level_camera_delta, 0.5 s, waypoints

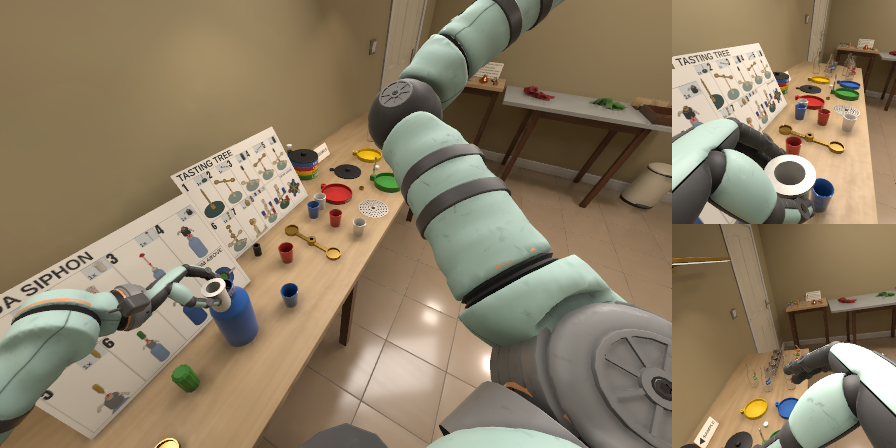R 244 31 619, -62 55 56, 66 -2 75, 81, tips 13 -10 103, 18 89 104, 3 90 105. L -205 415 271, 72 67 16, 22 0 -98, 26, tips 13 -19 104, 17 -57 105, 3 -59 106. Base. Head -32 39. Camera 645, 2 67 75, 100 -3 0

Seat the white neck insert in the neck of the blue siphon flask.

R498500503499500500500t500500500 L488485541500499500486t500481495i500510497m501510497 B500500500
